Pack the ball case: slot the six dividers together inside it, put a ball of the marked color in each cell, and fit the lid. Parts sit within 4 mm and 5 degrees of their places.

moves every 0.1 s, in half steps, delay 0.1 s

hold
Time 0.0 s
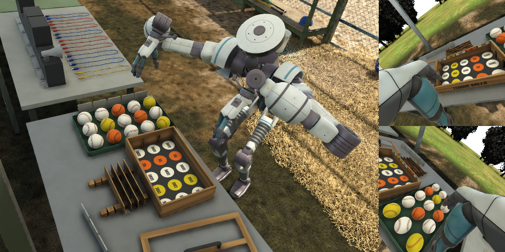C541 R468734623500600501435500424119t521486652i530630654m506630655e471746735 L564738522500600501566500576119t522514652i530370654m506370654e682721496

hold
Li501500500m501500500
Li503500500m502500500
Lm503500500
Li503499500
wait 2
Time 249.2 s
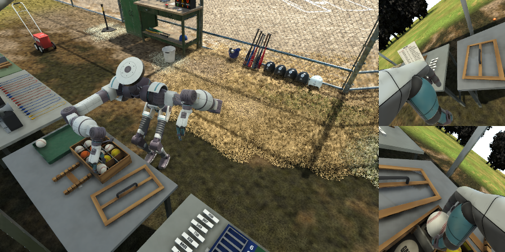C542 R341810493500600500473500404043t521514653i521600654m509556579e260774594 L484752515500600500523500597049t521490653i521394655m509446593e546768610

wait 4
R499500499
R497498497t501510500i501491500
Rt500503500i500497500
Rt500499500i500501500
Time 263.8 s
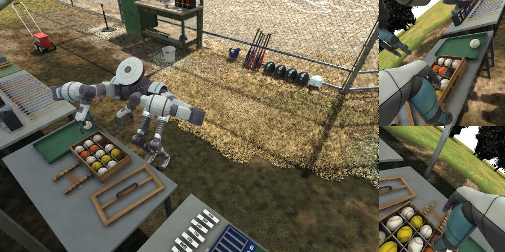C542 R319753535500600500456500410050t521510653i521606655m509554593e240738621 L369778572500600500598500521049t521490653i521394655m509446593e503751555

R415500567500502500500 L400524548501528501500e391488435
R415500567 L400524548499528501500e391488440
R417502566503502500500 L402522550500528500500e383494444
R417498566 L402520550501528501500e377496452
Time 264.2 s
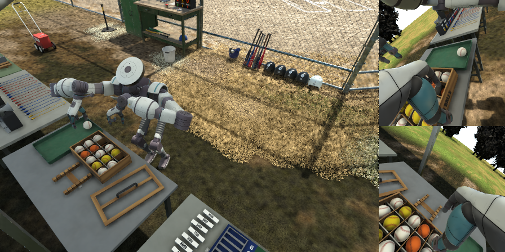C542 R300752550500600499455499411050t521510653i521606655m509554593e228742640 L347783583501600500600499500049t521490653i521394655m509446593e478748541

R415502564 L400524548501528501500e377504458
R415498567 L400522548500526503500e378502465
R415502567 L402524550499526501500
R415498567500502500500e474520602 L403520548500528503500
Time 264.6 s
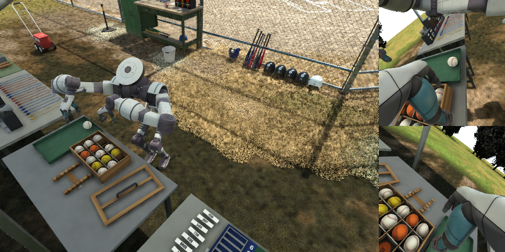C542 R282752564500600500455500411050t521510653i521606655m509554593e219748661 L325788594501600500598499480049t521490653i521394655m509446593e450749534

R415500567 L403522548501528501500
R417498566 L403522548501528501500
R417500566 L402524550501528501500e375518503
R414502566500502500500 L400522548499528501500e381512509
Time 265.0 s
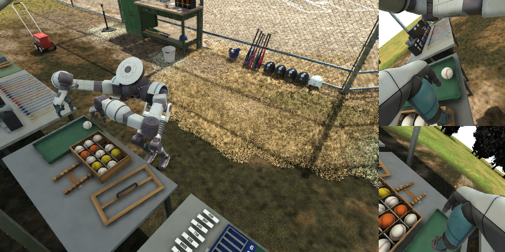C542 R263752578500600500454500411050t521510653i521606655m509554593e215754684 L304793604501600500591500459049t521490653i521394655m509446593e423753532

R415500567 L402522550499526501500e379520516
R416500569 L403522548501526501500e382530522
R417500566 L405522547501528501500e387528528
R415500564501502501500 L408522544500528503500e395530531
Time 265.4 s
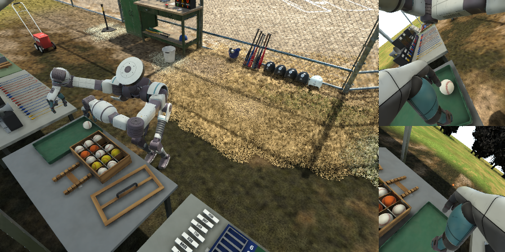C542 R245753593500600500454500411050t521510653i521606655m509554593e216760705 L283798615501600500581499441049t521490653i521394655m509446593e396758537

R415500567 L416520542500524503500e404528534
R416500569500502500500 L435522533500520500500e427522529
R415498567 L457524524500514500500e451500523
R417498566 L473534514e477486513
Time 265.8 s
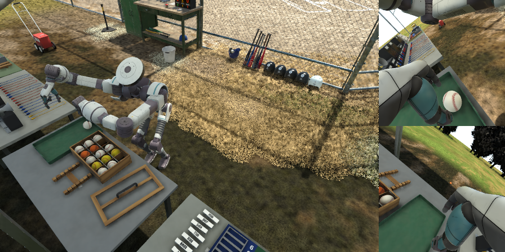C542 R226752607500600500452500412050t521510653i521606655m509554593e220765723 L268803622501600500571499429049t521490653i521394655m509446593e379761543

R419500566500502500500 L484540509500502503500e491492505
R425500561 L493530504e496506501
R436502551501502501500
R462500530
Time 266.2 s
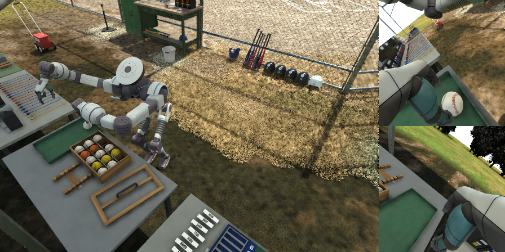C542 R210752620501600500452500412050t521510653i521606655m509554593e223768734 L265809624500600500570500428049t521490653i521394655m509446593e378761544

R487500509
L501500499
hold
hold
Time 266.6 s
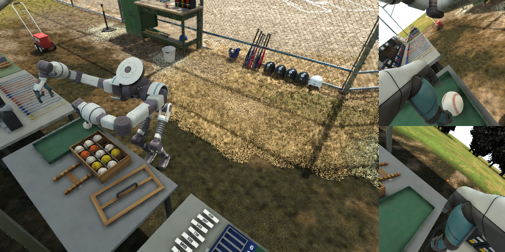C542 R208752621500600500451500413050t521510653i521606655m509554593e224768735 L266809623500600500570500429049t521490653i521394655m509446593e378761544

hold
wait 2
L499500501
hold
hold
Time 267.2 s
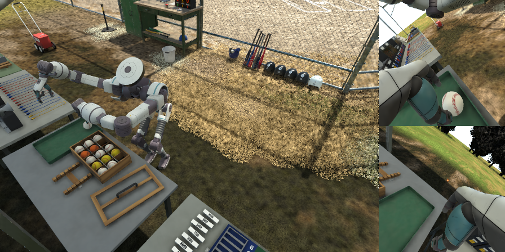C542 R208752621500600500451500413050t521510653i521606655m509554593e224768735 L265809624500600500570500429049t521490653i521394655m509446593e378761544

hold
L501518501
L501538501
L501548501
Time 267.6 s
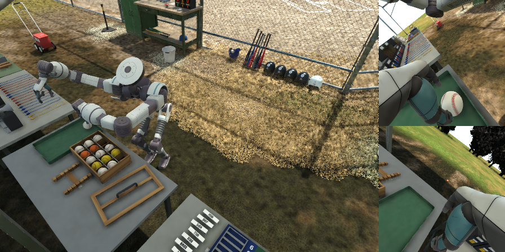C542 R208752621500600500451500413050t521510653i521606655m509554593e224768735 L265813624500600500570500429049t521490653i521394655m509446593e378763544

L501546501e501518499
L501542501
L501534501
L500520500
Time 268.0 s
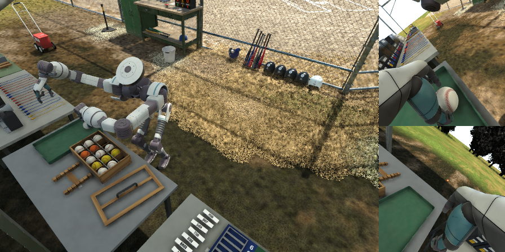C542 R208752621500600500451500413050t521510653i521606655m509554593e224768735 L266822624500600500570500429049t521490653i521394655m509446593e378768544

L500506500
L500500500
Lt500498500i500502500
Lt500495500i500505500
Li500505500
